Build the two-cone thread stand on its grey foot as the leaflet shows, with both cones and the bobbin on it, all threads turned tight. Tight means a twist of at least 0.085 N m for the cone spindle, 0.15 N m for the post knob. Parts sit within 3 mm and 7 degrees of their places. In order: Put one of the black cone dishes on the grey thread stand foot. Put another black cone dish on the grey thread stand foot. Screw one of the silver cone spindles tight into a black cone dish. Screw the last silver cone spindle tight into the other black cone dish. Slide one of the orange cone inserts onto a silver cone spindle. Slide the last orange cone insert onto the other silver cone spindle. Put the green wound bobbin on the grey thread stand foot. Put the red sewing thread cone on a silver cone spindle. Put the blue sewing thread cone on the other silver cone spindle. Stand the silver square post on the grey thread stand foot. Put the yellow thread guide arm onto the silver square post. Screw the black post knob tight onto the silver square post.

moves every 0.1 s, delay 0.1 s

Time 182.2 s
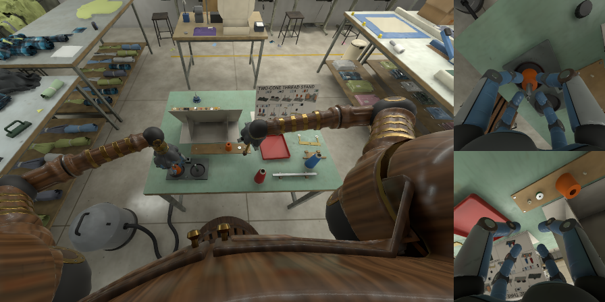C559 R533683385503590543473459587058t500461679i539500679m500539679r461500679e628591341 L426692346499600502473498596046t500533679i532501678m500467679r467500679e347603279 E489558

R459499500481518507500 L478468508513493505500i500499500
R462500505481518506500 L469473511516491506500
R467501509483517505500 L463480514519491506500
R474502511486514503500 L458486517521490507500
R481503509490510502500 L457492518521490506500
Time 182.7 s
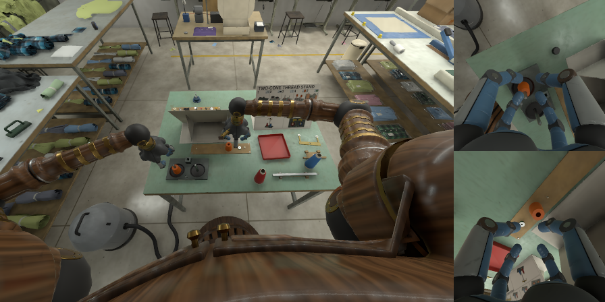C559 R513684387501600508509492599058t500461679i539500679m500539679r461500679e609601350 L410677353487595529461468586044t500532679i532500678m500468679r468500679e339597264 E489558

R488504507494507501500e482504507 L456499517521491505500
R495505504e490501504 L457506517523491505500
R499504500500501501500 L460511516524492504500
L466513513521493503500
R501501499 L473513510518494503500
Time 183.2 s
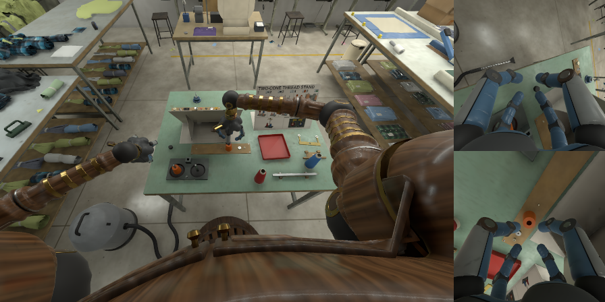C559 R508686389501600500518500598058t500461679i539500679m500539679r461500679e605602352 L387678364473577558453437561044t500532679i532500678m500468679r468500679e339606246 E489558

L483512507513496502500
R501500500 L492509504509498501500
L498504501505499501500
L500501499
hold
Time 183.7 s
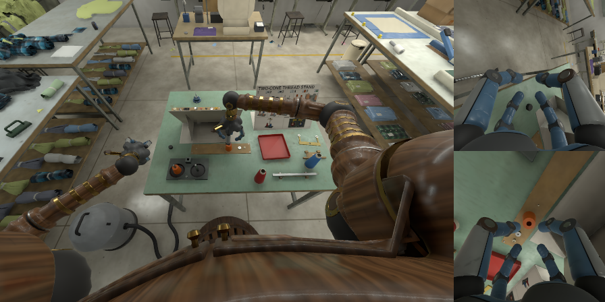C559 R508687389500600500518500598058t500461679i539500679m500539679r461500679e605603352 L378683368467562571451424543044t500532679i532500678m500468679r468500679e343617235 E489558

hold
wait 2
R502500499 L502499499
L503499499
hold
hold
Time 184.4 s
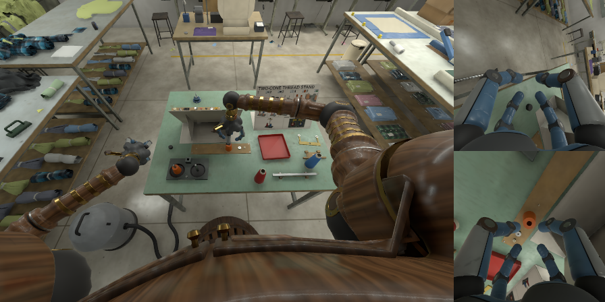C558 R508687389500600500518500598058t500461679i539500679m500539679r461500679e605603352 L379683368467562571451424543044t500532679i532500678m500468679r468500679e343617235 E489558

hold
R500506498t500504500i496500500m500496500r504500500
R499514497t500503499i495500498m500496498r505500498
R498522497t500501500i498500500m500498500r502500500
R498528496t500501500i498500499m500498499r502500499e491512499
R498527496t500504499i493500498m500493498r507500498
